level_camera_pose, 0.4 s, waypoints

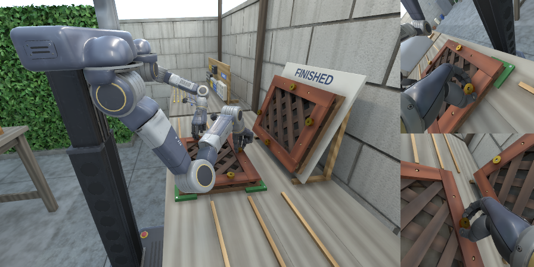R 167 466 798, 0 100 0, 61 0 79, 27, tips 15 23 125, 24 63 125, 6 66 125, -9 40 66, -22 39 59. L -35 467 953, 0 100 0, 24 0 97, 30, tips 22 -25 124, 23 -69 126, 4 -70 125, -9 -41 58, -21 -41 52. Base. Camera 536, -2 43 90, 100 4 0
R542617449500600500561500579027t500500500i500500500m500500500r500500500l500500500 L491617488500600500524500597030t500500500i500500500m500500500r500500500l500500500 B500500500

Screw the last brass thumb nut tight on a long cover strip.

R542617449500600500580500560024t500499500i499500500m500496500r500500499l500500499 L491617488500600500524500597037t494504500i500496500m501496500r499501507l501502507
